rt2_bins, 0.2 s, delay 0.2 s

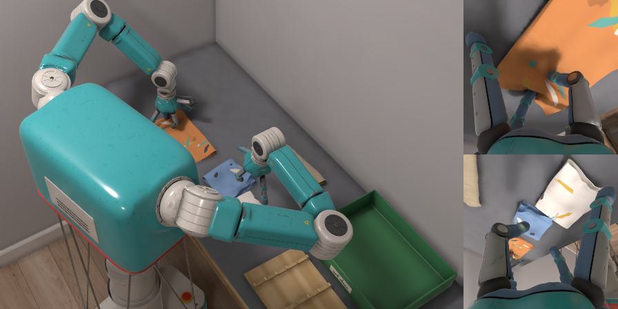R 356 -176 151, 8 30 -95, -93 37 4, 50, tips 0 -32 123, 93 0 111, 0 31 123, -92 0 112. L 431 257 13, 0 -3 -100, -25 -97 3, 29, tips 0 22 123, 93 0 112, 0 -20 122, -93 0 111. Base. Camera -490 -829 1484, 49 43 -76, 67 -74 2

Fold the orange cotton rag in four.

0 128 128 128 128 128 128 153 128 128 128 128 128 128 128 128 128 128 128 128 127 126 128 128 128 128 216 128 126 128 128 128 128 128 128 128 128 128 128 128 128 128
